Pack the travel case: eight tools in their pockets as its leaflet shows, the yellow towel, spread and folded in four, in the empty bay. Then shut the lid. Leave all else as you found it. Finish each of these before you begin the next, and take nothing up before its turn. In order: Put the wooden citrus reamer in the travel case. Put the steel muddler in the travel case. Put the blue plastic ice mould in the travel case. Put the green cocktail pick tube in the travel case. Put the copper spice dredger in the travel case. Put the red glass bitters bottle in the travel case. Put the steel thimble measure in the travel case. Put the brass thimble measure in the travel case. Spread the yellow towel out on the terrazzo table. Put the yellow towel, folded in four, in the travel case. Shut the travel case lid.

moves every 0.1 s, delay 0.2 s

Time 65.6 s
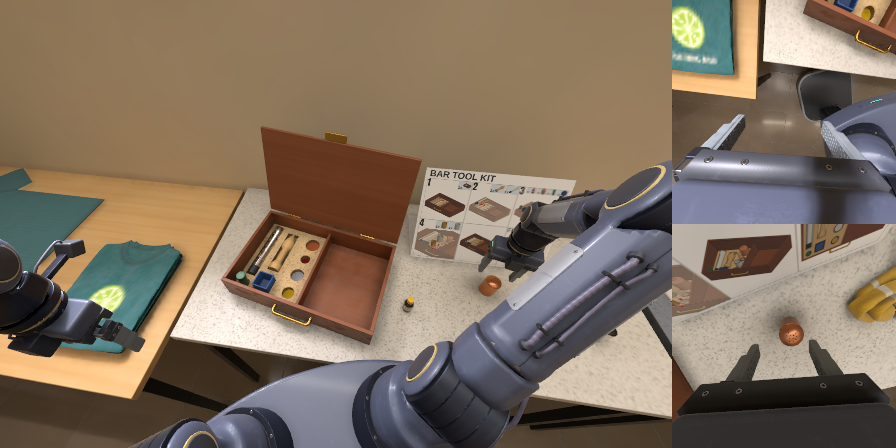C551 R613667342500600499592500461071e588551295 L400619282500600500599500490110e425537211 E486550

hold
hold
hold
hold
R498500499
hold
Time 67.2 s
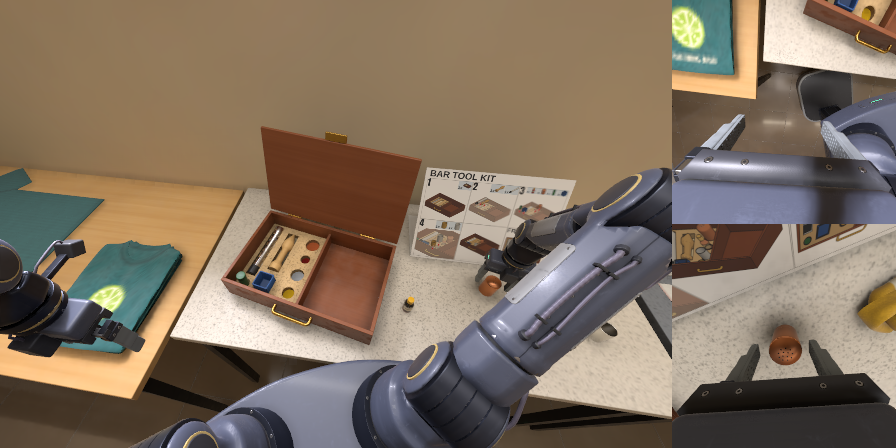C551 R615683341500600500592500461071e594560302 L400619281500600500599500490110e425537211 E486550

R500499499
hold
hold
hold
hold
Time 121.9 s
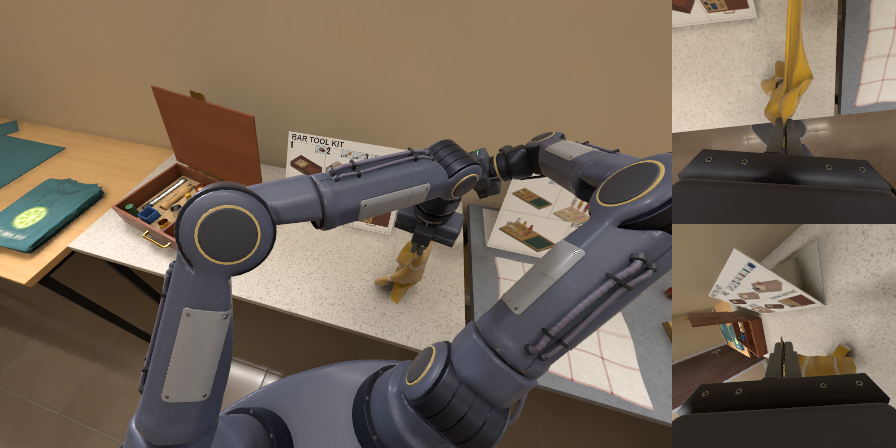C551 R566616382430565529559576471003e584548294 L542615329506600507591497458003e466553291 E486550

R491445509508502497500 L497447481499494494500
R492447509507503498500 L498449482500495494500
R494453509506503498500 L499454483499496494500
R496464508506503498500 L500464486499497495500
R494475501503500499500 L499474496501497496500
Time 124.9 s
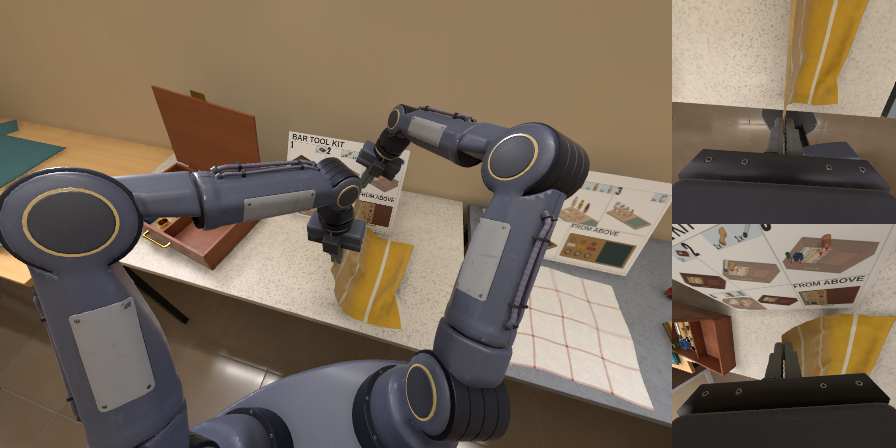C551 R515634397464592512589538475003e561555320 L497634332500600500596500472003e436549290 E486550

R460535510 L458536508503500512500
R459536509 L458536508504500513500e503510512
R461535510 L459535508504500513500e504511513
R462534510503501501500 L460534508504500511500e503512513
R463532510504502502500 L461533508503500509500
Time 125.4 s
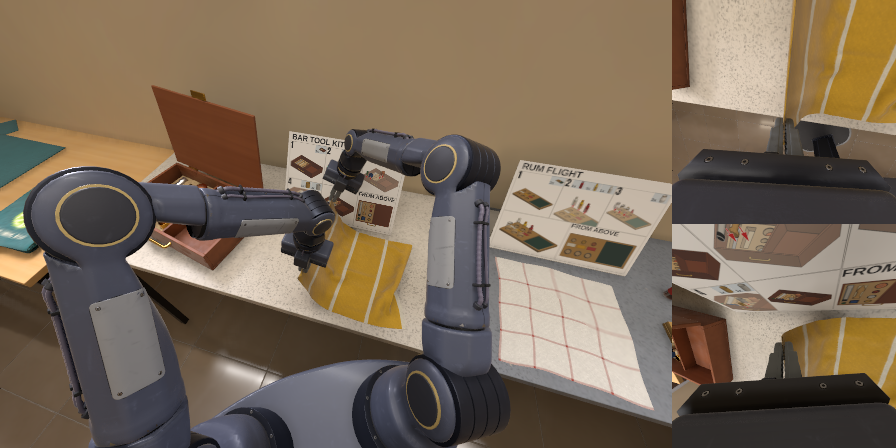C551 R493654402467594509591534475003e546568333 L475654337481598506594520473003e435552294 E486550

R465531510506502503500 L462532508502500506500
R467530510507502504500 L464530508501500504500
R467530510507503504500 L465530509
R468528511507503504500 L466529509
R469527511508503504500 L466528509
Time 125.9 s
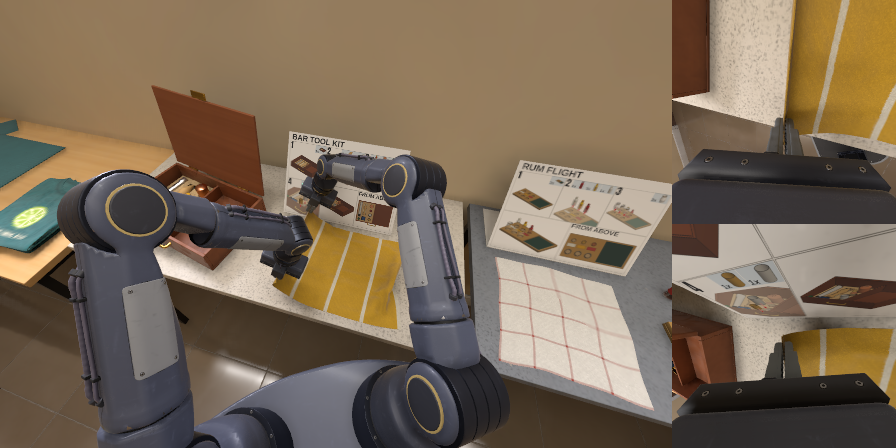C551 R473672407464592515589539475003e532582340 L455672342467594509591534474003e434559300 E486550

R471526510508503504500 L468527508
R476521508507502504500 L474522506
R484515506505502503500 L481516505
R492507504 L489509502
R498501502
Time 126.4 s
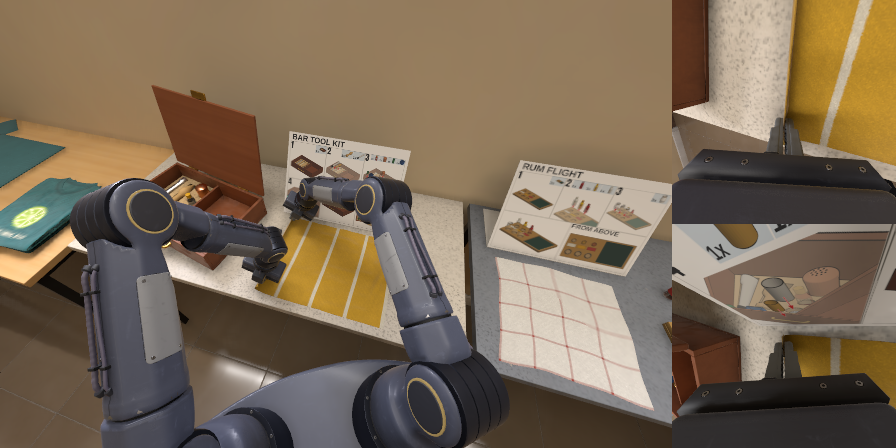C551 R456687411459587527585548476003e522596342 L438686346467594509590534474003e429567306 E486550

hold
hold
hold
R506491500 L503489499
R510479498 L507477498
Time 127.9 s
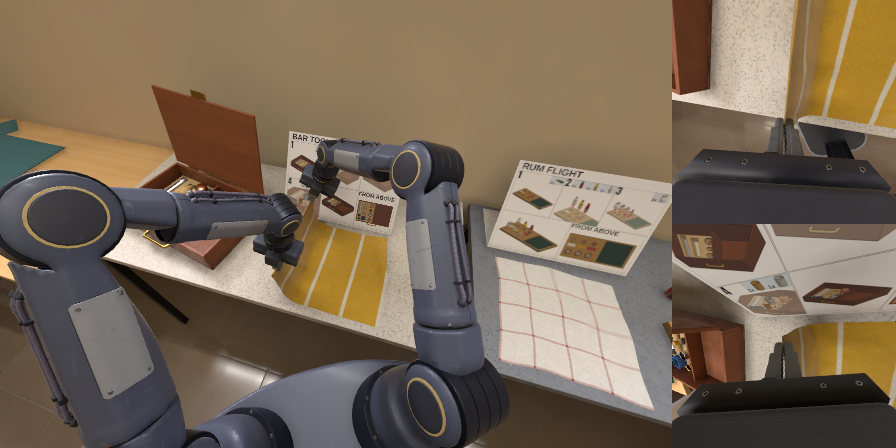C551 R482653404470594517591533474003e537566332 L464653339484599505595517473003e427551291 E486550

R557493483492499490500 L553496483497500490500
R556503483494499491500 L553505483498500493500
R552514484495500492500 L548515484499500495500
R550521485496500493500 L546522485499501497500e527514519
R547526486498501494500 L543527485
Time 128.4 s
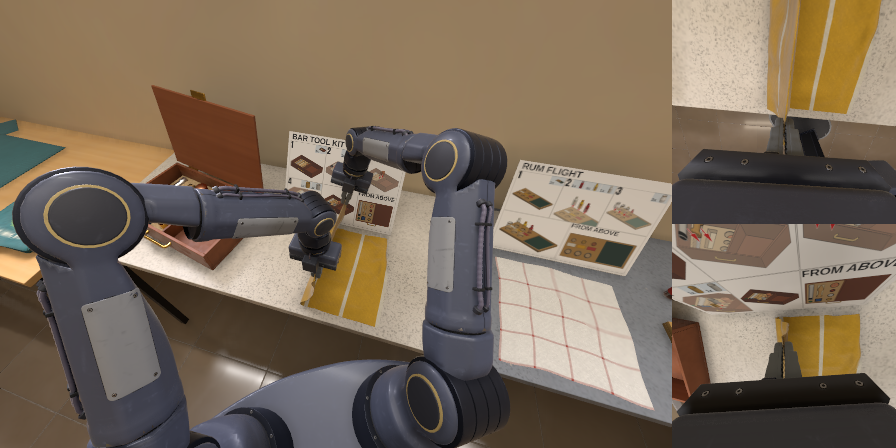C551 R510653396486599505595515473003e547561328 L491653331498600501596502473003e436552294 E486550

R545529486499501495500 L541530486
R543529486499501495500 L538531486
R542530487499500496500 L538532486500501499500
R536528489499500496500 L533530488
R531528490499501496500 L528529490
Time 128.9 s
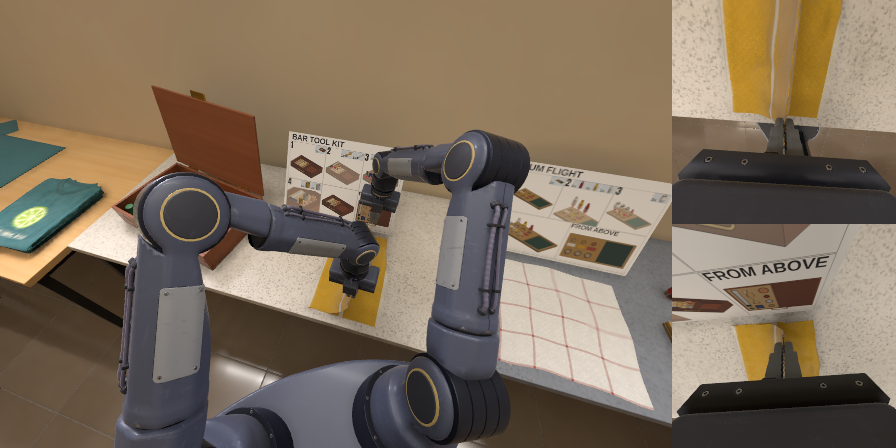C551 R531667389494600502596506471003e553562328 L510667325499600500596501472003e451560302 E486550

R523524492 L520525492
R518521494500500498500 L515523493
R514520495 L512522494
R512519496 L510521495e513516506
R511518497501501499500 L509519496e512516505
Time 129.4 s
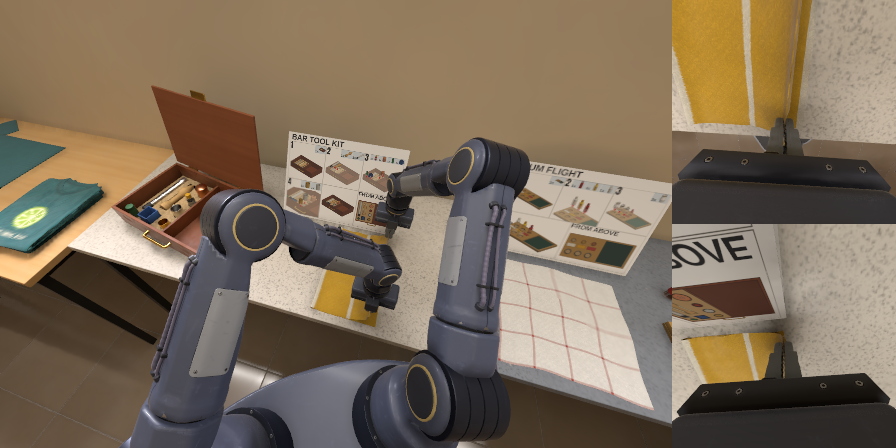C551 R544682385499600500596501471003e558568331 L524682321499600500596500471003e468570306 E486550

R510515497501501499516 L508517496501500500516e511513503
R507509497500500499500 L504511496e507509502
L501504498e502503501
hold
hold
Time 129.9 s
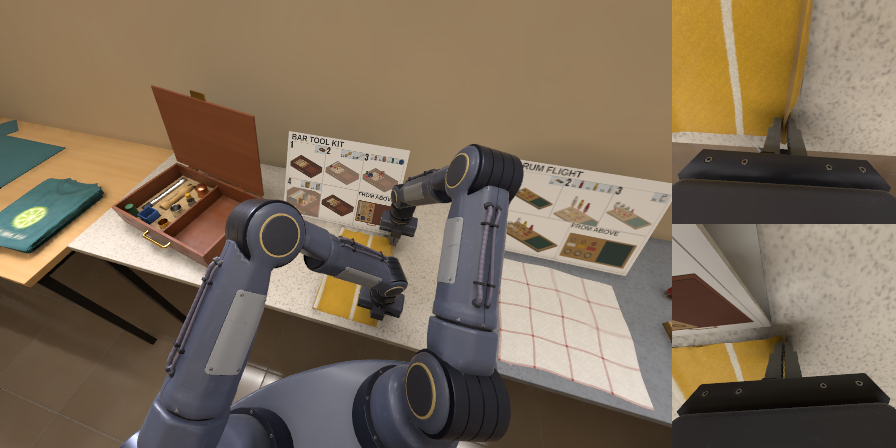C551 R548689384500600500596500471003e558571333 L527689319499600500596501471016e472575307 E486550

hold
R501498499500500500513 L501499499500500500513
R507496497 L507497497
R513493495500500500509 L513494495500500500509
R515485493 L515485494
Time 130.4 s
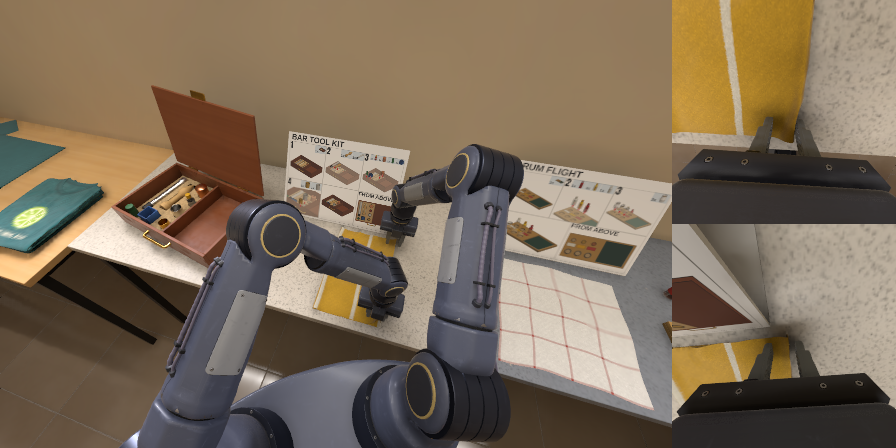C551 R549689384500600500596500471032e559572333 L527689319499600500596501471032e473575307 E486550

R512476494 L513476495
R507467496 L508468496
R503462498 L503463497
R501467498 L501467498
R500476498 L500476499
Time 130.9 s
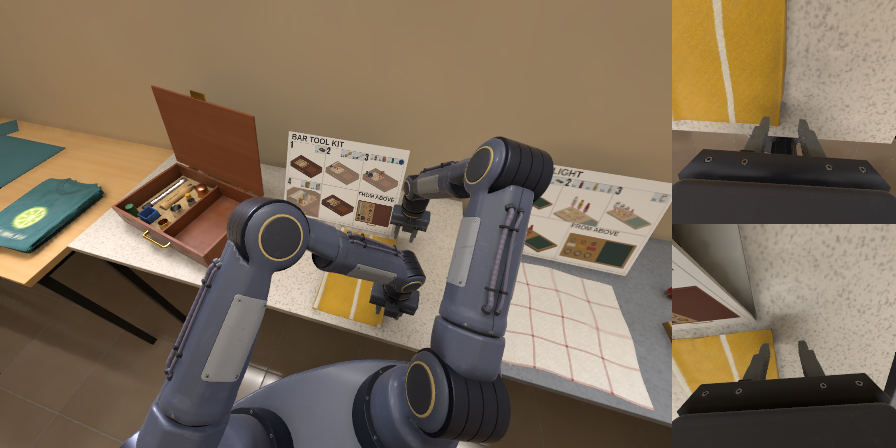C551 R555677382500600500596500471041e563565327 L534677318499600500596501471041e474572304 E486550

R500488499 L500488499
L500496499
R500499499
hold
hold
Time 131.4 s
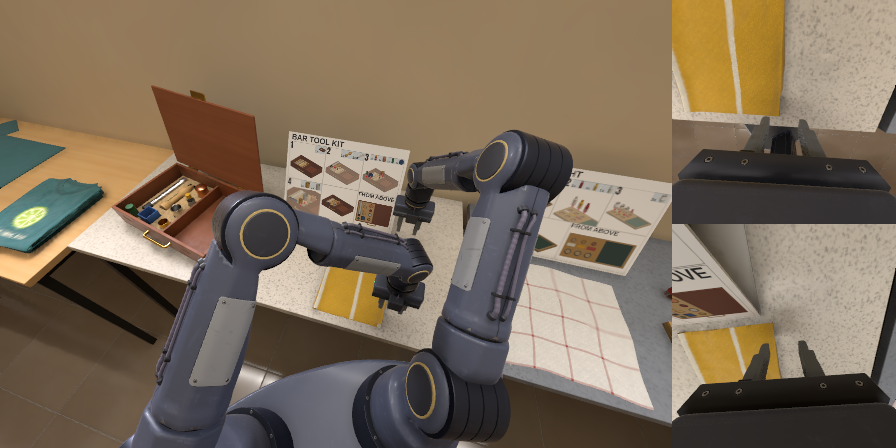C551 R555669382500600500596500471041e563559323 L534669318499600500596501471041e472566301 E486550

hold
R499499499
hold
L499500499
hold
L499500499
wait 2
L494500505500493499503
R499499498501499500503 L487502512500485499507
R494500494501492500500 L480503520499477499500
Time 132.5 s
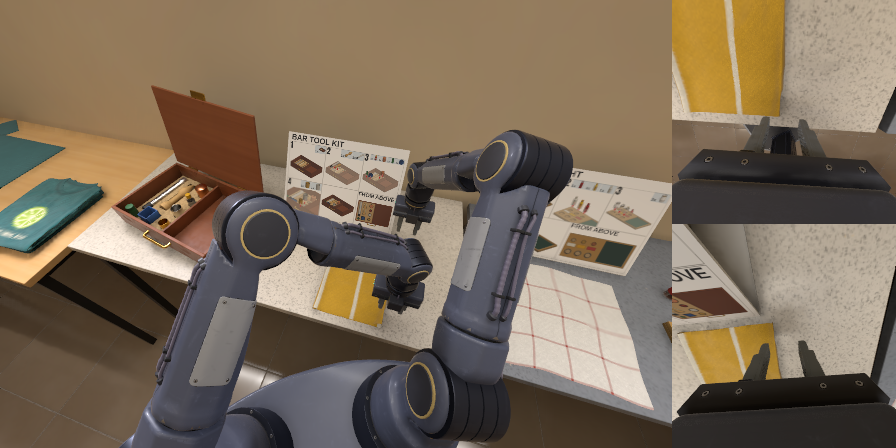C551 R555669382500600500596500471041e563559323 L534669318499600500596501472041e472566301 E486550

R489501490502484501508 L476504526499471499513e485503508
R484503485503475501500 L473504530499467499500
R481504480503467501506 L472504531499466499505
R478505477503463502500 L472504531499464499500
R477505477504462502506e511498493 L472505531499465499505
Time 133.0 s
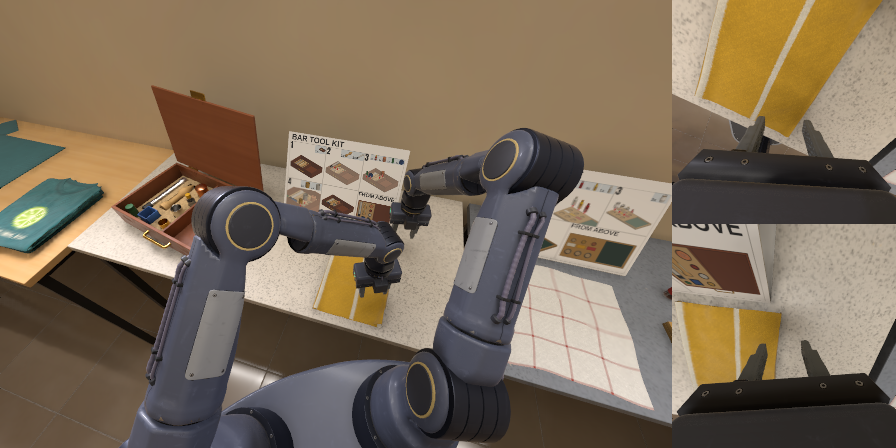C551 R549671376498600503600502507055e565557320 L521672333502600498596499529059e464567304 E486550

R476505477504461502500 L471506533499465499500
R477505476504462502504 L471509532498465499500
R479509474503462502500 L471512532499467499500
R482513472503461502500 L471516532499469500500
R487518470503463502500 L473519530499472500500e491520513
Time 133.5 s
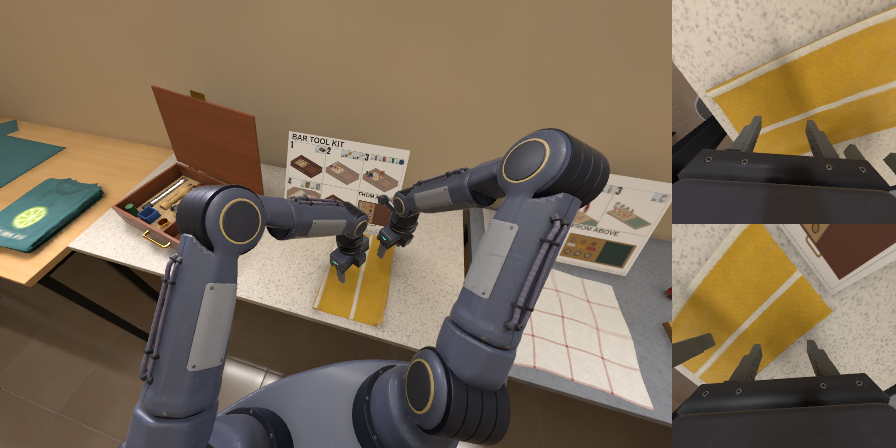C551 R539674365491599506575502566065e569556317 L507676349505600497563499578064e459569307 E486550

R491522471503468502500 L477521526500477499500
R495525479502478501500 L485522516500486499500
R498525489501489501500 L493521506500494500500
R499520495 L498516500
R500513498 L499511499
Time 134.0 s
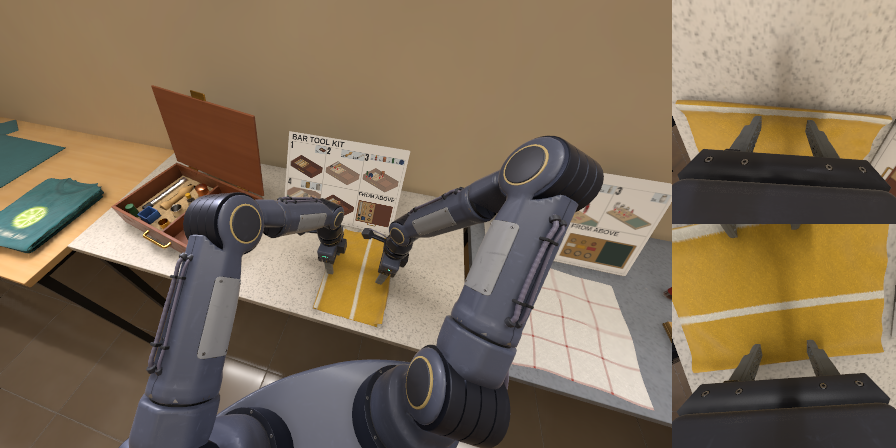C551 R534686352486599504529500596065e572560320 L496687362507600498528500596064e455579313 E486550

R499505499 L499505499
R499502499500500500490 L498504498500501500490
hold
hold
hold
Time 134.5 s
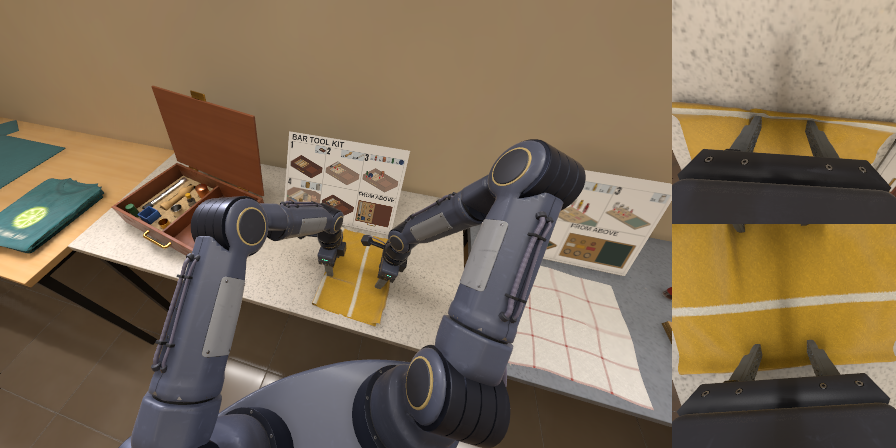C551 R533690352485599505527500596064e571564324 L496690363507600498527500596064e456582315 E486550

hold
L499502498500500500500
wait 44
R500502498500500500490 L499502498500500500490
hold
hold
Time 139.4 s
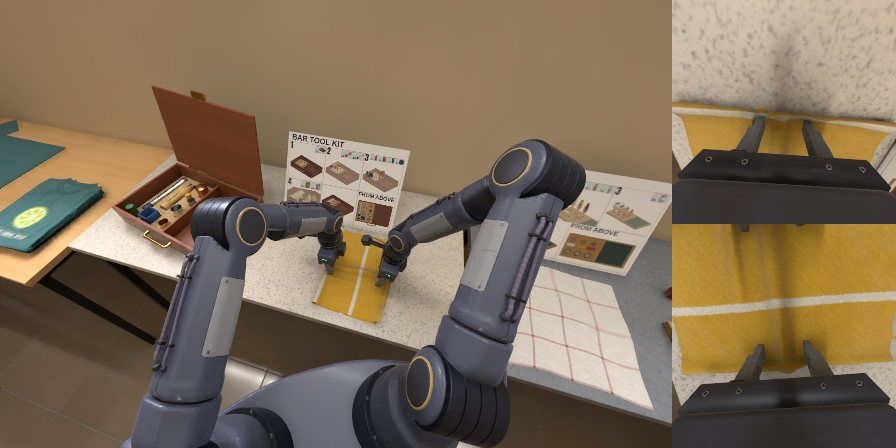C551 R533690352485599505527499596055e571564324 L496690363507600498527500596054e456582315 E486550

hold
hold
R500502499500501499497
hold
hold
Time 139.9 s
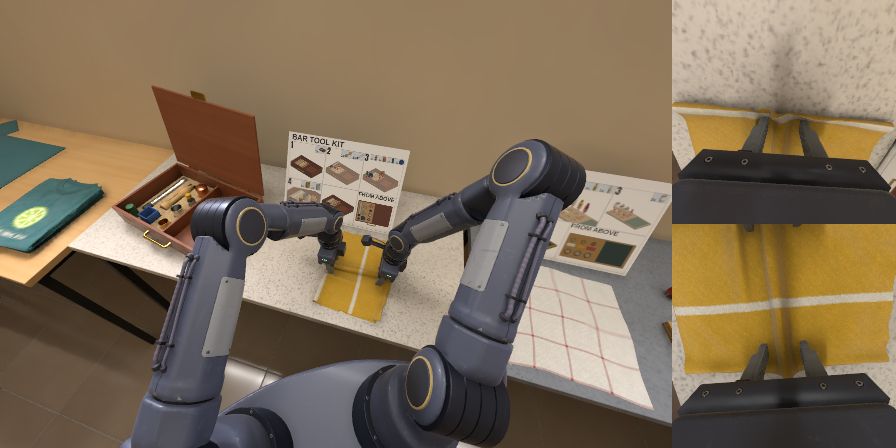C551 R533690352485599505527499596045e571564324 L496690363506600499527500596044e456582315 E486550

hold
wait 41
R500502499499500500490 L499502498500501500490
hold
hold
R500502498500501500500
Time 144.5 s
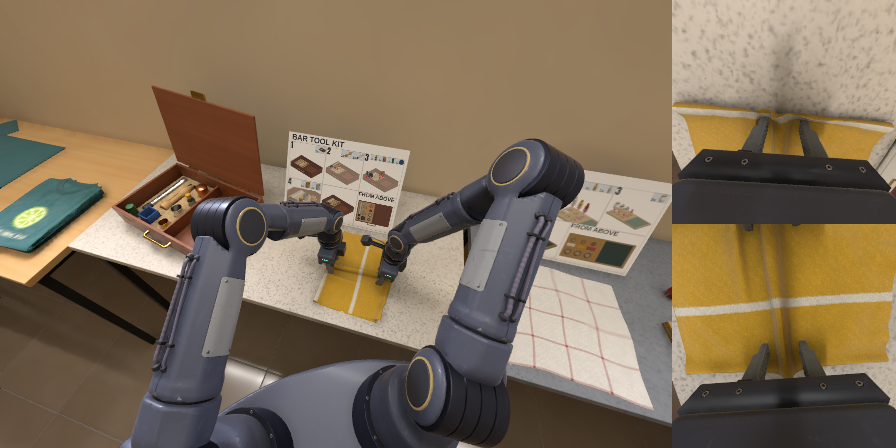C551 R533690352485599505527499596042e571564324 L496690363506600499527500596044e456582315 E486550

L499502498500500500497
hold
R500502498500500500490 L499502498500500500490
hold
R500502498499500500497
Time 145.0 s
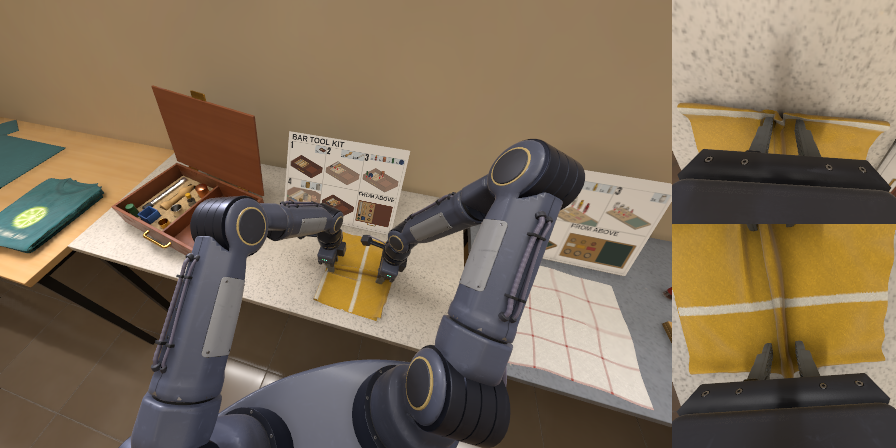C551 R533690352485599505527499596032e571564324 L496690362506600499527500596032e456582315 E486550

hold
R501502498499501500490 L499502499500501500490
hold
R500502498 L499502498500500500497
hold
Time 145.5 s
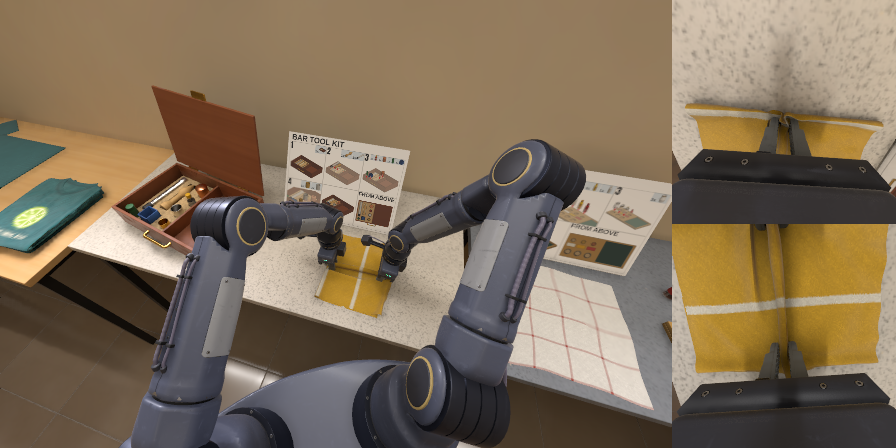C551 R533690352485599505527499596010e571564324 L496690363506600499527499596013e456582315 E486550

R500502498500500499495 L499502498500500500495
R500502498500500499495 L499502498500501500495
hold
hold
hold
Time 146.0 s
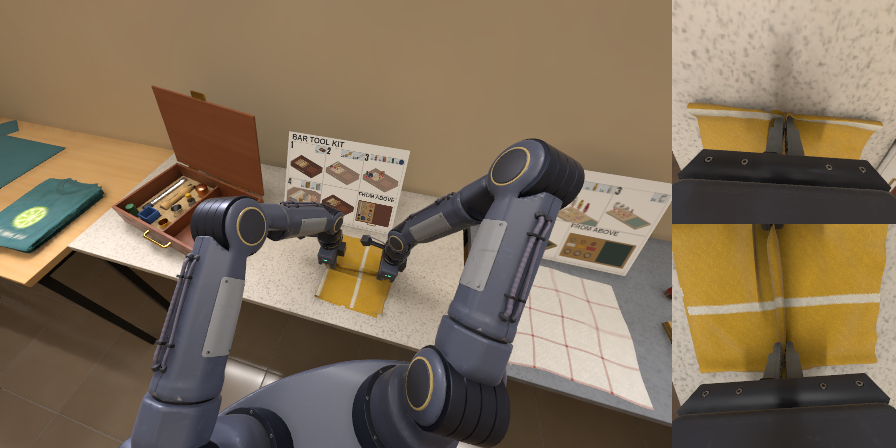C551 R533690352485599505527499596005e571564324 L496690363507600499527499596004e456582315 E486550

R501501499499501500490
hold
hold
hold
hold
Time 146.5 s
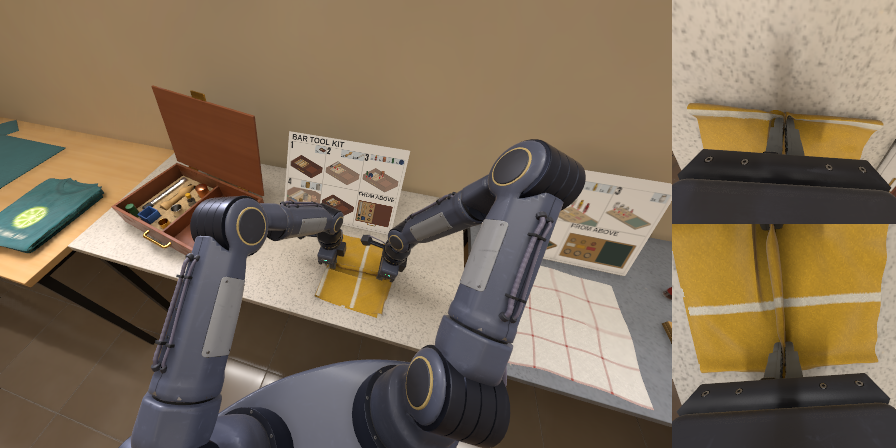C551 R533690352485599505527500596004e571564324 L496690362506600499527499596004e456582315 E486550

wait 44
R501491498500500500500 L499491499500500501500
R501479498501500501500 L499479499500500502500
R501469498501500502500 L499468499500500502500
R500465497500500502500 L498464498500500503500
R500462497500501502500 L498462499501501503500
R500461496500503502500 L499461500501503503500
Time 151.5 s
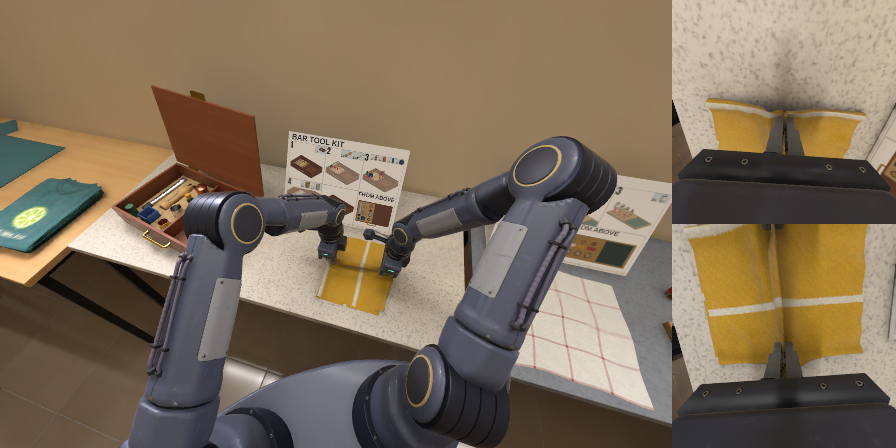C551 R534681352483598506527499596004e574559318 L496681362504600499527500596004e456577312 E486550

R498459492500508502500 L501458503500508502500
R497459487500514502500 L503459505500513502500e496491495
R496462485500517501500 L504463506500517501500
R494468484500518500500 L505468507500518500500
R493473484499519500500 L506473507500519500500
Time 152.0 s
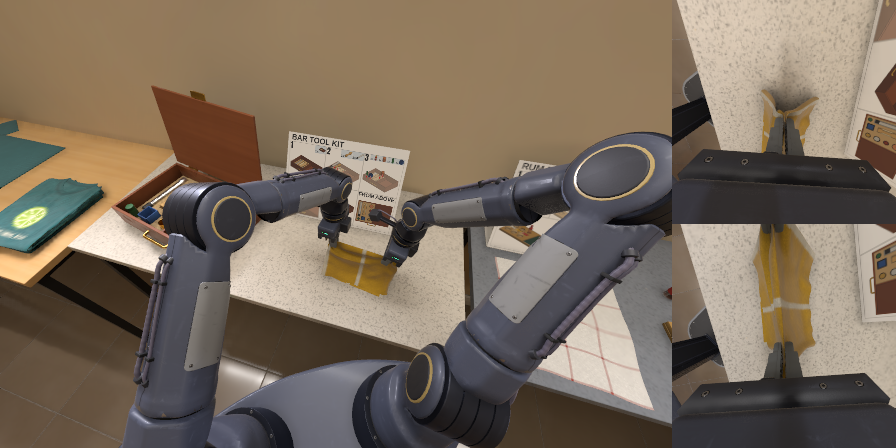C551 R533660348480598510541499591004e576547300 L497660364500600499541501591004e456567307 E486550

R493477484499519500500 L508477506500519500500
R493480485500519500500 L509480505500519500500
R492482486500519500500 L509483504501519500500
R491483486500519500500 L510484504501519500500
R490485487500519500500 L510484503500519500500
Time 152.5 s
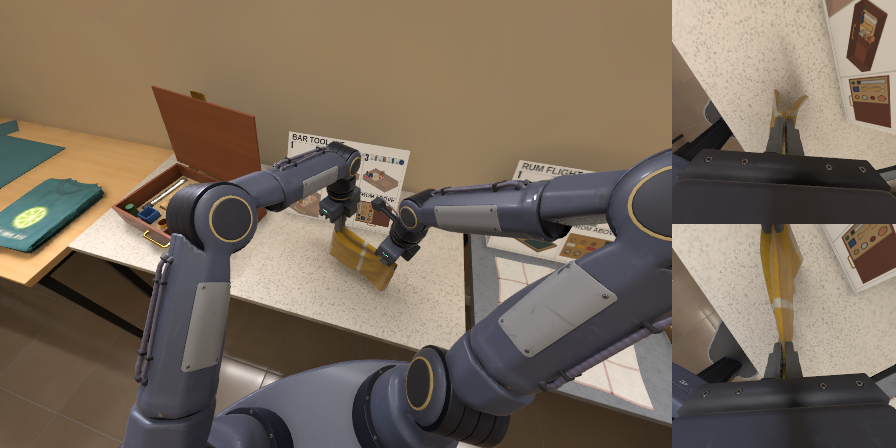C551 R529646340486598516573499569004e571537281 L502646368500600499573500568004e457568307 E486550

R489486487500520500500 L511485503500519500500
R489486488500520500500 L511486502500519500500
R489486489499519500500 L512487500500519500500
R488486490499519501500 L513486500501519500500
R487487491500519501500 L513487499501519500500
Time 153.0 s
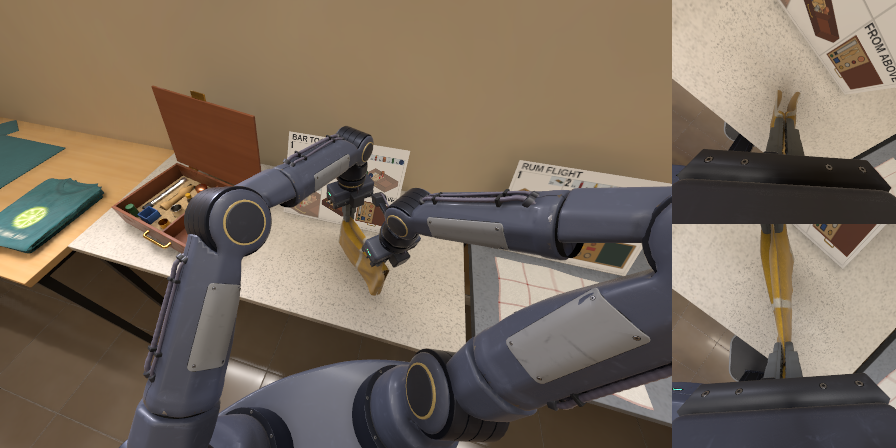C551 R524639334492598520591499542004e570535274 L507639370500600499591501542004e461570308 E486550

R488488492500519500500 L512488498500519500500
R488488492500518500500 L512488498500518500500
R489490493500516500500 L510490498500515500500
R494494495500509500500 L506494498500509500500
R498498498500503500500 L501498499
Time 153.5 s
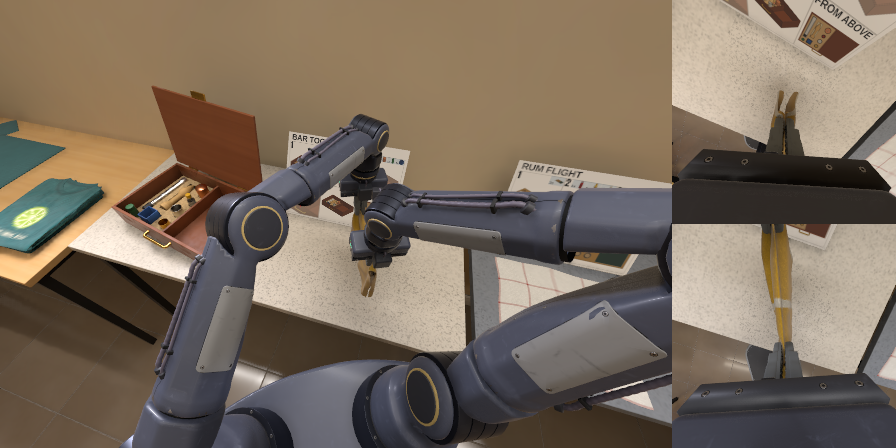C551 R518632330498598522600500509004e570535273 L515632370500600499600500509004e466573308 E486550

hold
R499500498
hold
B500501499
B501505497
